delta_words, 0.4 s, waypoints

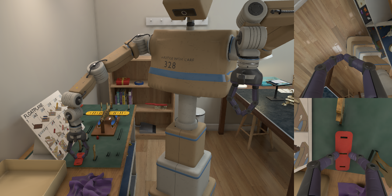R -354 638 992, 0 100 0, 99 0 13, 21, tips 0 -17 146, 0 21 147. L 311 275 684, 0 100 0, -85 0 52, 0, tips 0 9 145, 0 -5 146. Base. Camera 667, 0 31 95, 100 1 0

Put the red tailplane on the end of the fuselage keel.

R right 2 up 12 tipaway 0 close 15t500531482i500456473 L left 1 tipaway 0 open 1t500498499i500504498 B500500500
